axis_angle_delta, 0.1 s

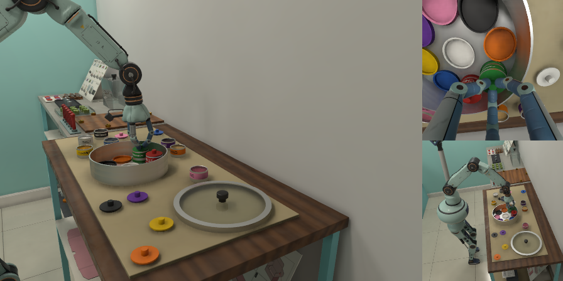R 546 -145 74, 7 -2 -100, 67 74 4, 10, tips 0 -12 146, 11 7 146, -12 7 146. Base. Camera 162 -1221 444, 51 81 -30, 85 -53 1

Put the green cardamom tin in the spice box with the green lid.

position: 0.0 0.0 -0.7; rotation: -0.34 -0.93 0.10 0.1; gripper: 0.0; thumb: 0.0 1.2 -0.7; index: -1.5 -1.0 -1.0; middle: 1.5 -0.9 -0.9
